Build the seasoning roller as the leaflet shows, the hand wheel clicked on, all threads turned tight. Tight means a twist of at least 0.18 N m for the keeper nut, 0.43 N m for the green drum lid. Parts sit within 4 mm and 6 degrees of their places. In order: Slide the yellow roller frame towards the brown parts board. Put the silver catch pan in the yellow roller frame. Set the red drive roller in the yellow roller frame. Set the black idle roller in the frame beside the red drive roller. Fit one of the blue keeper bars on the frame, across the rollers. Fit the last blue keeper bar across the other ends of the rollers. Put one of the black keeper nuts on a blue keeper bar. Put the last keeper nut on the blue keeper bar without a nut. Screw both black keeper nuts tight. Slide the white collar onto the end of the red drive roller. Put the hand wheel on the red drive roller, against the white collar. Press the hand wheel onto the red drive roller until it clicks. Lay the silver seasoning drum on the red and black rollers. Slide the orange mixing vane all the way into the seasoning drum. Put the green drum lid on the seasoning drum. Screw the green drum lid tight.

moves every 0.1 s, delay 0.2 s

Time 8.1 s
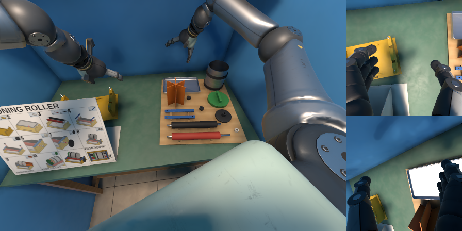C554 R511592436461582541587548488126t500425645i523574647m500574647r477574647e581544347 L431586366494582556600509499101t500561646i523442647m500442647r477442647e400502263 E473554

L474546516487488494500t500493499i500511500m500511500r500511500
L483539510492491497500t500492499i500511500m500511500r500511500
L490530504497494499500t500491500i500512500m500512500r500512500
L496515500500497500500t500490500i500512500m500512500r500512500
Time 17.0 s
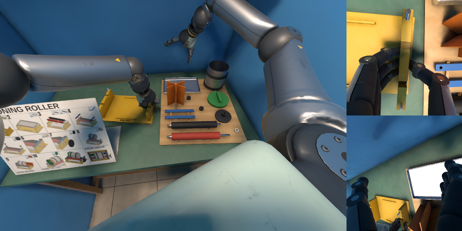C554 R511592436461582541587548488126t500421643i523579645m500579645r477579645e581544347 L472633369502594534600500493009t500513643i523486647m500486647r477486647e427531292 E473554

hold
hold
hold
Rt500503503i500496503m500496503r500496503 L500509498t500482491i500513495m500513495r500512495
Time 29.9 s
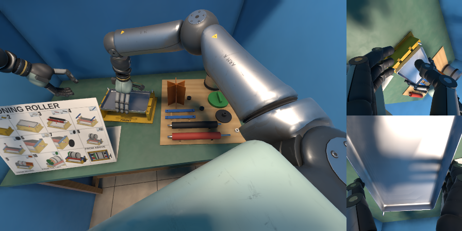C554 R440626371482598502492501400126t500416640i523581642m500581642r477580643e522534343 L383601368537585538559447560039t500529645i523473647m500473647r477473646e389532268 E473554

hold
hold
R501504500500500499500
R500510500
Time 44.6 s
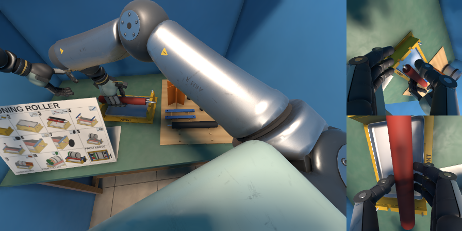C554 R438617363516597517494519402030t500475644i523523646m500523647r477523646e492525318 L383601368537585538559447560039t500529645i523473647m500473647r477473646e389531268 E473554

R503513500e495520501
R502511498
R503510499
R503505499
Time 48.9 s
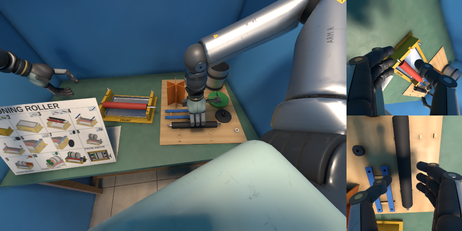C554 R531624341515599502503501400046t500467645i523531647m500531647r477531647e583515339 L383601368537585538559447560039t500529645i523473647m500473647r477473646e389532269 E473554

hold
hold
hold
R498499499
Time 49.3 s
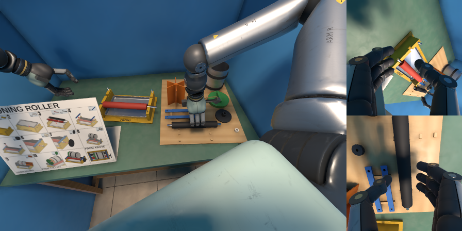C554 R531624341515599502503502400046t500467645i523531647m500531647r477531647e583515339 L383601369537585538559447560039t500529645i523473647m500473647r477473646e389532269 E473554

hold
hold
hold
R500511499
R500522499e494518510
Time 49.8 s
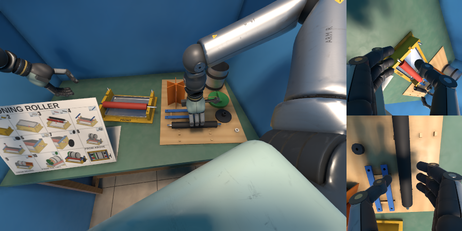C554 R531624341515599502503502400046t500467645i523531647m500531647r477531647e583515339 L383601369537585538559447560039t500529645i523473647m500473647r477473646e389532269 E473554

R500525499e496524511
R500523499e496521509
R500520499
R500517499
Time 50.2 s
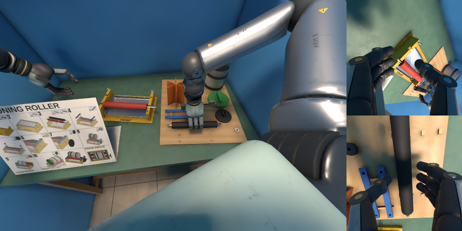C554 R530632341516599502503501400046t500467645i523531647m500531647r477531647e581521342 L383601369537585538559447560039t500529645i523473647m500473647r477473646e389532269 E473554

R500510499
hold
hold
hold
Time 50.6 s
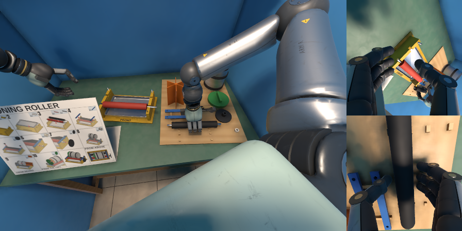C554 R530639341516599502503501400046t500467645i523531647m500531647r477531647e579526344 L383601368537585538559447560039t500529645i523473647m500473647r477473646e389532269 E473554

Rt500503500i500496500m500496500r500497500
Rt500504500i500495500m500495500r500495500
Ri500495500m500494500
Rt500504500i500495500m500494500r500495500
Rt500504500i500495500m500494500r500495500
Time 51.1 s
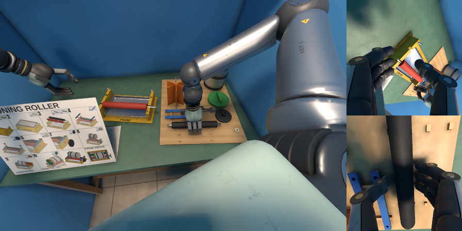C554 R530639341515599502503502400040t500469645i523528647m500527647r477528646e579526344 L383601368537585538559447560039t500529645i523473647m500473647r477473646e389532269 E473554

Rt500504500i500495500m500494500r500495500
Rt500499500i500495500m500499500r500495500
Ri500499500r500495500
Rt500509498i500495499m500494498r500496499
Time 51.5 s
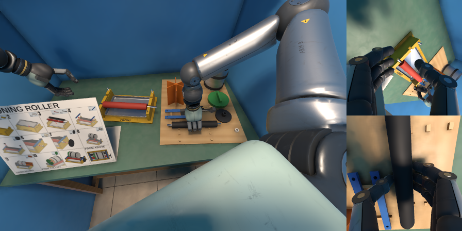C554 R530639341515599502503502400033t500472645i523523647m500523647r477523647e579526344 L383601369537585538559447560039t500529645i523473647m500473647r477473646e389532269 E473554

Rt500520494i500491497m500488496r500492497
Rt500528489i500486495m500484495r500488495
Rt500526490r500487495
Rt500526490i500486495m500484495
hold
Rr500487496
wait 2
R500483499
R499466499500499500500
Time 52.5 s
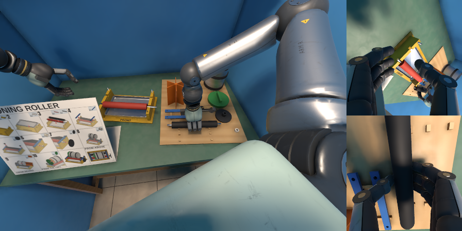C554 R530639341515599502503502400030t500474644i523522647m500522647r477521646e579526344 L383601368537585538559447560039t500529645i523473647m500473647r477473646e389532269 E473554

R495451502500493501500e509473488
R489440504499485502500e507468485
R478438508501474505500e504468484
R470444511504465507500e502473485
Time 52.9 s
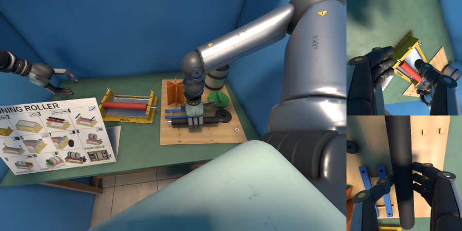C554 R529627342515599502507501400030t500474644i523522647m500522647r477521646e583520341 L383601368537585538559447560039t500529645i523473647m500473647r477473646e389532268 E473554

R465451514509461507500e500478488
R464458515513462508500e500483489
R463464515515464507500e499486492
R462467515517464506500e496489494
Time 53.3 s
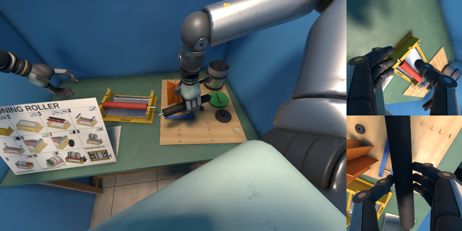C554 R517603347502599513552510415030t500474644i523522647m500522647r477521646e585508334 L383601368537585538559447560039t500529645i523473647m500473647r477473646e389532269 E473554

R458472516519463503500e490491498
R455477518520461500500e484493501
R451484520518459495500e474493505
R447489523515458490500e464494508
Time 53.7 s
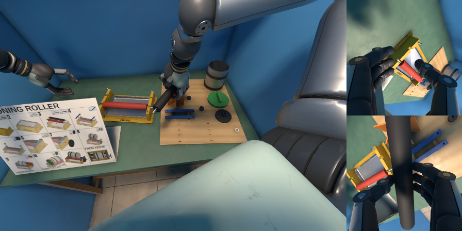C554 R500589355481593533586531460030t500474644i523522647m500522647r477521646e583502331 L383601369537585538559447560039t500529645i523473647m500473647r477473646e389532269 E473554

R446497524510457486500e453497510
R446506524504456483500e444500510
R450514523499458482500e437504508
R453520521496460483500e430509505
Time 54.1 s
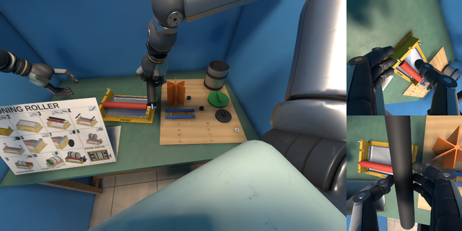C554 R477585364471588537594520526030t500474644i523522647m500522647r477521646e568499334 L383601369537585538559447560039t500529645i523473647m500473647r477473646e389532269 E473554

R457525520495462485500
R459531519494461487500
R462539517496459491500
R466544516498460495500
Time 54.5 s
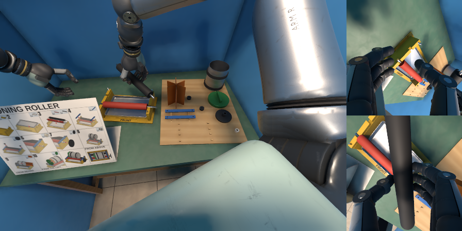C554 R456594374479596517565501576030t500474644i523522647m500522647r477521646e540502335 L383601368537585538559447560039t500529645i523473647m500473647r477473646e389532268 E473554

R478540511500470498500
R488533505502480501500
R497518502502491502500
hold
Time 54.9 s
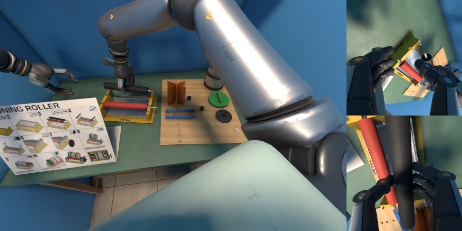C554 R441612380485599502515501599030t500474644i523522647m500522647r477521646e515517333 L383601368537585538559447560039t500529645i523473647m500473647r477473646e389531268 E473554

hold
hold
hold
hold
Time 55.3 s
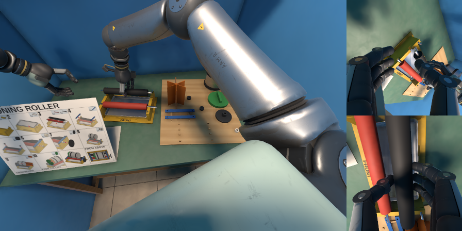C554 R440617380483599502507499600030t500474644i523522647m500522647r477521646e513521334 L383601368537585538559447560039t500529645i523473647m500473647r477473646e389531268 E473554

hold
R503498499
hold
hold
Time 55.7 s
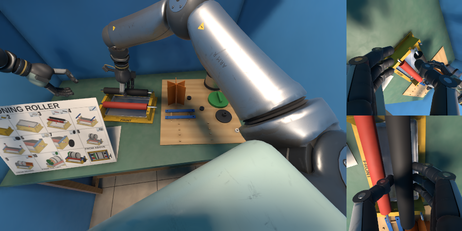C554 R440618381483599502507499600030t500474644i523522647m500522647r477521646e514521334 L383601368537585538559447560039t500529645i523473647m500473647r477473646e389531268 E473554

R502497499
hold
R502502499500499500500
R503511499
R503516499
R503514500
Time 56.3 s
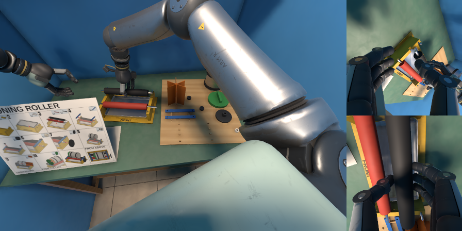C554 R440618381483599502507499600030t500474644i523522647m500522647r477521646e514521335 L383601368537585538559447560039t500529645i523473647m500473647r477473646e389531268 E473554

R502512499
R502511499
R502508499
R502503499
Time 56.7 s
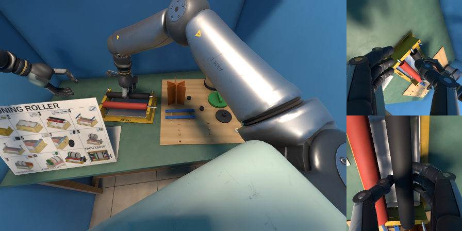C554 R440626381483599502506499600030t500474644i523522647m500522647r477521646e513525336 L383601368537585538559447560039t500529645i523473647m500473647r477473646e389531268 E473554

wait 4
R501499499t500514496i500492498m500491498r500492498
Rt500501500i500499500m500499500r500499500
Rt500499500i500501500m500501500r500501500
hold
Rt500500499i500501500m500501500r500501500
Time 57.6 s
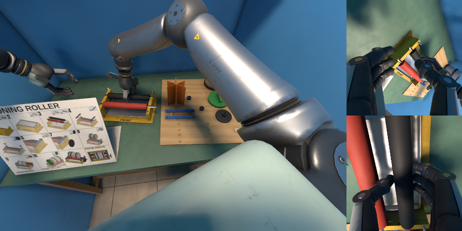C554 R440628381483599502507499600032t500473645i523523647m500523647r477522647e513527336 L383601368537585538559447560039t500529645i523473647m500473647r477473646e389531268 E473554

Rt500500499i500501500r500501500
Rt500496500i500505500m500504500r500505500
Rt500493501i500508500m500508500r500507500
Ri500506500
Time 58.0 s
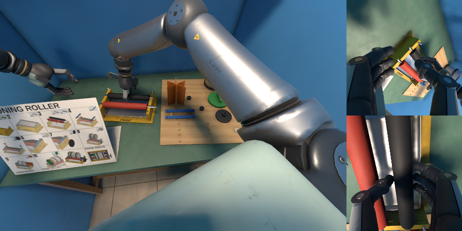C554 R440628381483599502506499600035t500471644i523524647m500524647r477524647e513527336 L383601368537585538559447560039t500529645i523473647m500473647r477473646e389532268 E473554

Rt500497501r500504500
Rt500501500m500501500
hold
R502493499t500501500
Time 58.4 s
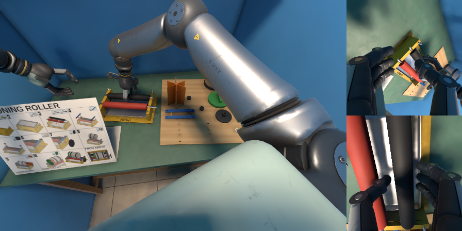C554 R440628381483599502506499600048t500466645i523530647m500531647r477530647e513527336 L383601368537585538559447560039t500529645i523473647m500473647r477473646e389532268 E473554

R502482499
R502470499
R502459499
R502456500
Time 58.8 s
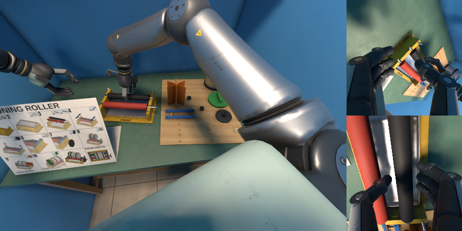C554 R441623381483599502506499600046t500467645i523531647m500531647r477531647e513524336 L383601368537585538559447560039t500529645i523473647m500473647r477473646e389532268 E473554

R502463499
R502476499
R501489499
R501497500
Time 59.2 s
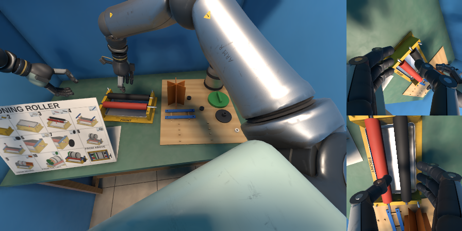C554 R441607381483599502506499600046t500467645i523531647m500531647r477531647e515515333 L383601368537585538559447560039t500529645i523473647m500473647r477473646e389532268 E473554

hold
hold
B501502498
B506510491
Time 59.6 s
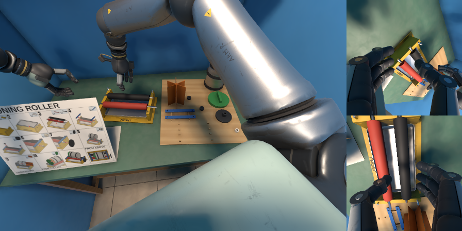C554 R441605381483599502506499600046t500467645i523531647m500531647r477531647e515514332 L383601368537585538559447560039t500529645i523473647m500473647r477473646e389532268 E473554

B514522480
B521534469
R496502500500499499500 B527543462
B531549456
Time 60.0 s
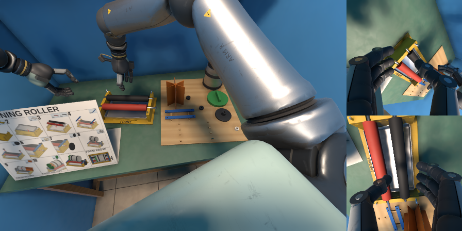C554 R440605381483598502506499600046t500467645i523531647m500531647r477531647e514514333 L382600369537585538560447560039t500529645i523473647m500473647r477473646e389532268 E473554

B532550455
B532549455
B530546457
B525539463
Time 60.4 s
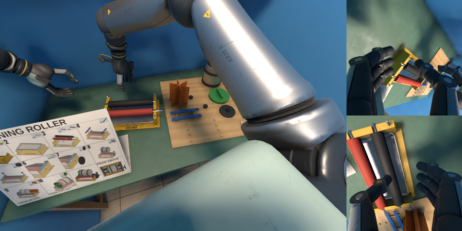C554 R441606381484599502505499600046t500467645i523531647m500531647r477531647e517514332 L383601368538585538559447560039t500529645i523473647m500473647r477473646e392532267 E473554

B519529473
B512519483
hold
hold
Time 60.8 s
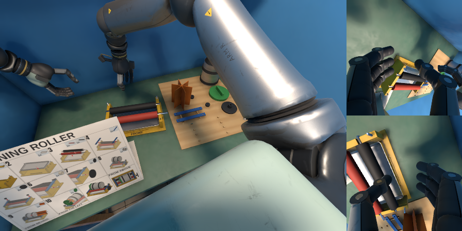C554 R441606381484599502506499600046t500467645i523531647m500531647r477531647e517513332 L383601368538585538559447560039t500529645i523473647m500473647r477473646e390531268 E473554

hold
hold
hold
hold
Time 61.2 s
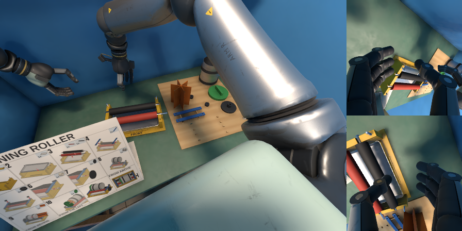C554 R441605381483599502506499600046t500467645i523531647m500531647r477531647e515513332 L383600368537585538560447560039t500529645i523473647m500473647r477473646e388531268 E473554

hold
hold
hold
hold
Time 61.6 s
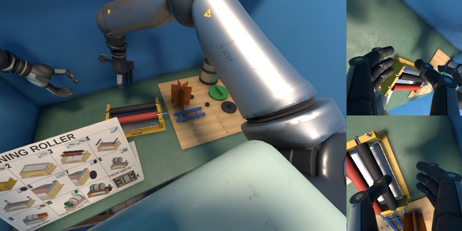C554 R441606381484599502506499600046t500467645i523531647m500531647r477531647e515514332 L383601368537585538559447560039t500529645i523473647m500473647r477473646e389532268 E473554

Ri500501500m500501499r500501500
Rt500493502i500512501m500507501r500513502
Rt500478504i500534501m500522503r500536501
Rt500468502i500553493m500535501r500554492
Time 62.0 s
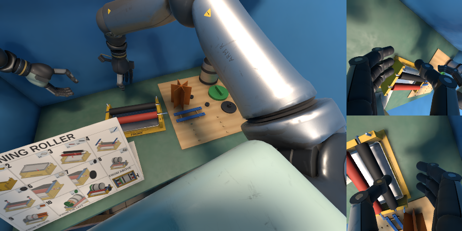C554 R441605381484599502506499600047t500467645i523531647m500531647r477531647e515513332 L383601368537585538559447560039t500529645i523473647m500473647r477473646e389532268 E473554

Rt500465498i500557483m500535498r500553485
Rt500476497i500536485
Rt500484496i500519488r500519488
Ri500509492m500504499r500508493
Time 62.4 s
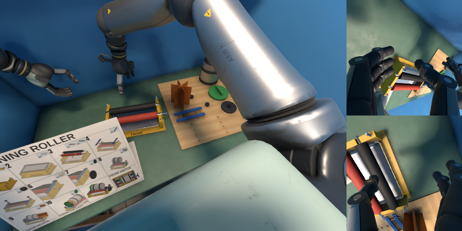C554 R441605381484599502506499600114t500436648i523589640m500567648r477588640e515513332 L383601368537585538559447560039t500529645i523473647m500473647r477473646e389532268 E473554

hold
R503497498500502500500t500500499m500498500r500505495
R509489496500509499500t500505500m500494500
R517480494500518499500t500509500m500491500r500506495
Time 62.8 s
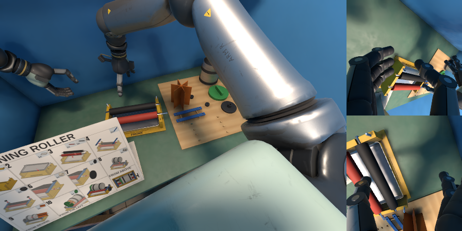C554 R441605381484599502506499600126t500426645i523601630m500574647r477597634e515513332 L383601368537585538559447560039t500529645i523473647m500473647r477473646e389532268 E473554

R530473490502529502500t500510500m500490500
R540471486504536505500t500510500m500490500
R545472484506538509500t500508500m500490500
R546476483507537512500t500506499m500490499
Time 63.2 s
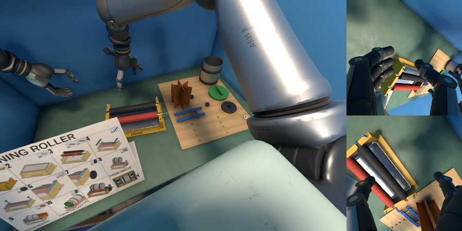C554 R450596378484598509539497592110t500435645i523602629m500563647r477601631e525506333 L383601368537585538559447560039t500529645i523473647m500473647r477473646e389531268 E473554

R547482483507536515500t500506499m500490499
R548488482505536516500t500506500m500489500
R551495481501540515500t500507500m500489500e554501496
R553501481497541513500t500508500m500488500e542502494
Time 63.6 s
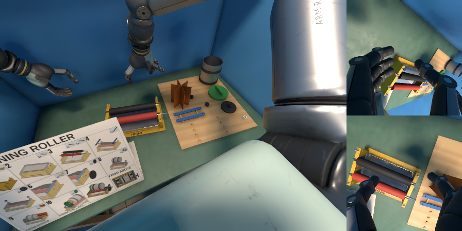C554 R469587372475592531582503557090t500443645i523602629m500551646r477603629e554499335 L383601368537585538559447560039t500529645i523473647m500473647r477473646e389532269 E473554

R551508482493541509500t500509500m500488500e529504496
R549515483489541504500t500509500m500488500e517505500
R545520485487538499500t500509500m500488500e503505503
R541524486487536496500t500509500m500488500e494505505
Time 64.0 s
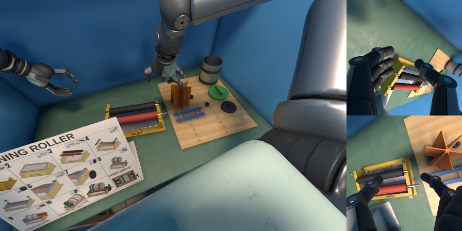C554 R492588365481590539598521500069t500451645i523602629m500537647r477603629e574500333 L383600369537585538559447560039t500529645i523473647m500473647r477473646e389532269 E473554

R538528487488536493500t500509500m500495500
R536531487490535491500t500509500m500495500
R534536488493535490500t500510500m500497500
R533541489495535490500t500511500m500497500
